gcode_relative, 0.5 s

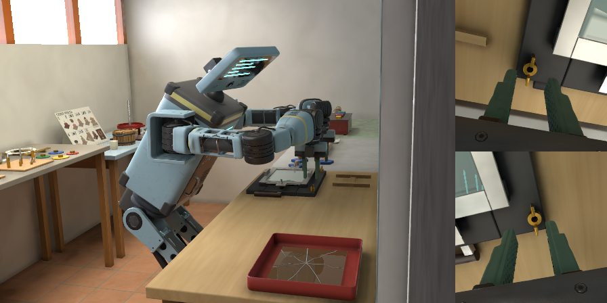R 517 -64 77, -1 2 -100, 100 0 -1, 32. L 512 239 74, 0 0 -100, -100 -1 0, 32. Base. Camera 800 -1881 533, -31 93 -19, 95 31 -4

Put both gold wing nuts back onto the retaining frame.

T1 G91 G1 X3.7 Y-0.2 Z-30.4 A-0.5 B0.0 C-2.7 S31.8
T2 G91 G1 X-0.3 Y0.9 Z-27.4 A0.1 B-0.6 C-0.5 S31.8
